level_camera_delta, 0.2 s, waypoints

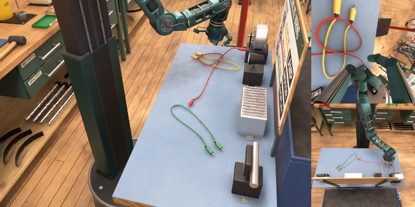R 270 686 1268, 31 80 51, 64 -57 51, 32, tips 0 29 107, 19 11 152, -19 11 152. Base. Camera 779, -4 64 77, 100 6 0

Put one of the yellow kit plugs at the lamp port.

R478502499497456496499t500500500i500500500m500500500 B500500499
